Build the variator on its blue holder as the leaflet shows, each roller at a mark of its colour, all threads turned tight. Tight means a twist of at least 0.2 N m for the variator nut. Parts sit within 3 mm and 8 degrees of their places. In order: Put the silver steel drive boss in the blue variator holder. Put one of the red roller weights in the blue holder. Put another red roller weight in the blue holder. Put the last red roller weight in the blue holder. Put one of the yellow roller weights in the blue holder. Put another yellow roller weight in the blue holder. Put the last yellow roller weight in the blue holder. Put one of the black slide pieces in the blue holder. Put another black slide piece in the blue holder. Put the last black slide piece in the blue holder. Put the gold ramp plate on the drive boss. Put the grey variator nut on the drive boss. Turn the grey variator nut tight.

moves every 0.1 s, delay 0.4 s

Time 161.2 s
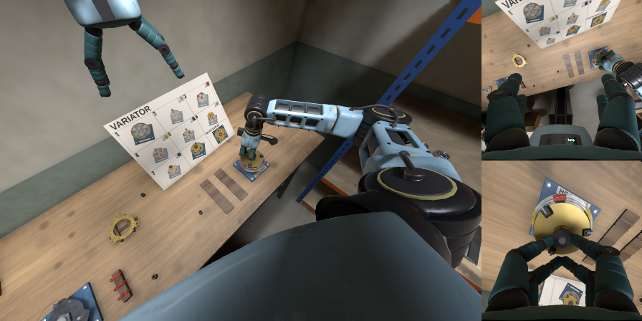C557 R507632348492600503467500406020t518483630i519519631m481505627r481495627e583570319 L453541326500600500589500545112t519566631i519434631m481434631r481566631e427501255

Rt501491500m500517503r500483503
R499499498t501495501i500504500m500515503r500485503
R499497498m500509502r500491502
R500489498t500501500m500505501r500495501
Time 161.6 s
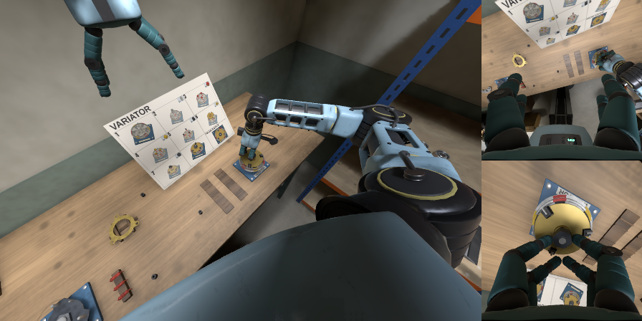C557 R507632348492600503466500406028t518478630i519523631m481510628r481491628e583570319 L453541326500600500589500545112t519566631i519434631m481434631r481566631e427501255

R501480499t500494500i500506500m500510500r500490500
R507469502500500499500t500483500i500517500m500519500r500481500
R515462507500500498500r500482500
R529456514499500497500
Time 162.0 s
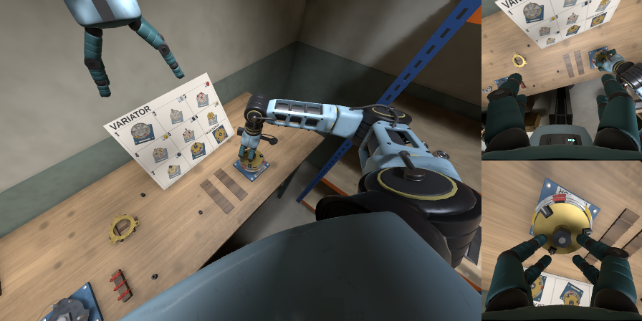C557 R507631348492600503466500406041t519472631i519529631m481526631r481474631e583570319 L453541326500600500589500545112t519566631i519434631m481434631r481566631e427501255

R541453519498500496500m500506500
R546449522498500495500
R545450521498500495500
R538458518498500495500
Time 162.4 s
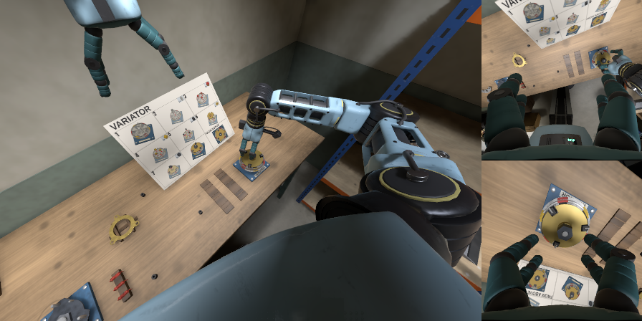C557 R510622349493600503466501406069t519457631i519542631m481542631r481458631e585568319 L453541326500600500589500545112t519566631i519434631m481434631r481566631e427501255

R529469514
R518482508
hold
hold
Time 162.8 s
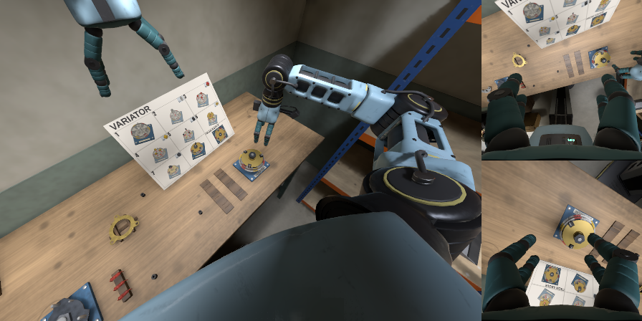C557 R523608356497600501466500406074t519455631i519545631m481545631r481455631e590561317 L453541326500600500589500545112t519566631i519434631m481434631r481566631e427501255

hold
R500499499
hold
hold
